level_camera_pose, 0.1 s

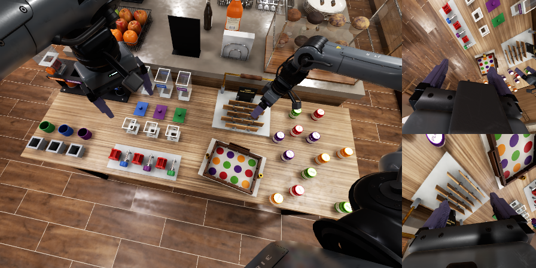R 255 668 413, -24 97 -6, -67 -21 -72, 94. L -170 361 248, 0 100 0, 80 0 60, 94. Base. Camera 1605, 0 91 40, 100 0 0
R564667353476597494433479428094 L458590312500600500580500560094 B500500500

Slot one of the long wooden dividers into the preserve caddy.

R559676353480598493443482420094 L457590312
